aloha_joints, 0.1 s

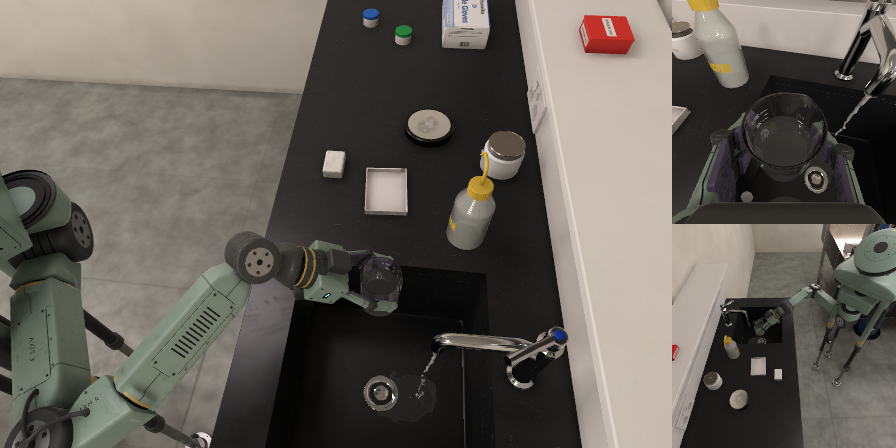R joints 111 88 -76 123 -123 63 -132, 648 -416 78, 70 -42 -57, -52 -86 0, 68. Torso joints 621. Camera 389 -674 796, 31 47 -82, 80 -60 -5
[1.945, 1.531, -1.323, 2.141, -2.145, 1.098, -2.308, 0.57, 0.621]

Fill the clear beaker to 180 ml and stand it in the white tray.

[1.842, 1.577, -1.298, 2.145, -2.126, 1.131, -2.258, 0.51, 0.621]
